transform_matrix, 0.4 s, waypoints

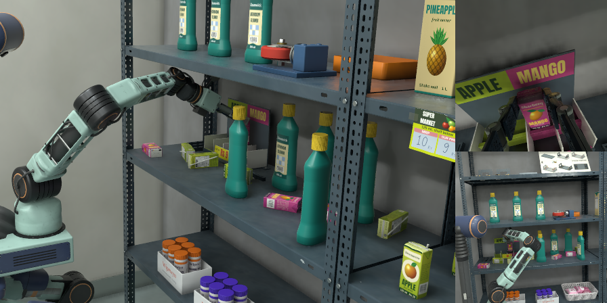R 681 -57 156, 88 0 -47, 0 -100 1, 45. Base. Camera -351 -1632 532, 52 82 -25, 85 -53 3
matrix: 0.469 0.003 0.883 0.681 0.006 -1.000 0.000 -0.057 0.883 0.005 -0.469 0.156; gripper: 0.045
base: 0.000 0.000 0.000

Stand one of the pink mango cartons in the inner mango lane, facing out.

matrix: 0.472 0.011 0.881 0.692 0.008 -1.000 0.009 -0.058 0.881 0.003 -0.472 0.153; gripper: 0.042
